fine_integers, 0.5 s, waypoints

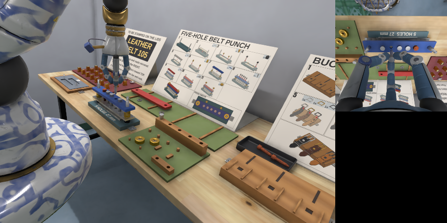R 401 161 146, 0 0 -100, 50 87 0, 10, tips 0 -12 146, 12 7 146, -12 6 146. Base. Camera 29 -448 386, 66 61 -44, 72 -69 10
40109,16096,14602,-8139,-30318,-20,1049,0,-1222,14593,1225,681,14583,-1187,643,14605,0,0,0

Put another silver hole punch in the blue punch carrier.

40096,16000,13106,-8139,-30311,-77,0,0,-259,14114,-55,-84,13817,134,-110,13839,14,-11,1
